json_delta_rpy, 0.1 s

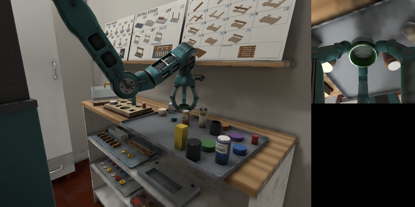R 486 -193 73, 1 0 -100, -90 -44 -1, 49, tips 0 -33 152, 28 16 152, -28 16 152. Camera -217 -525 287, 79 55 -25, 57 -82 -1

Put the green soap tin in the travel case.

{"arm": {"position": {"x": -6.7, "y": 20.1, "z": 6.4}, "rotation": {"roll": 0.0, "pitch": 0.0, "yaw": 0.8}, "grip": 0.23, "middle": {"middle_x": -1.6, "middle_y": 1.1, "middle_z": 1.6}}}
